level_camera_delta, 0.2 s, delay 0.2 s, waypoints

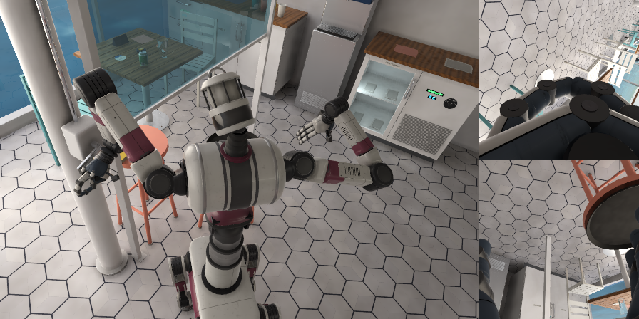R 444 896 1153, -9 94 33, -97 0 -25, 126, tips 0 -75 145, 23 74 147, 0 74 147, -23 74 147. L -508 982 793, -44 61 -66, -30 -79 -53, 0, tips 0 18 140, 23 39 40, 0 8 143, -23 39 43. Camera 2005, 7 68 73, 99 -10 0

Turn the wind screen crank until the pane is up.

R500500502500500500500i500500500m500500500r500500500 L539562569496504504500t500476492i500449480m500491379r500451475
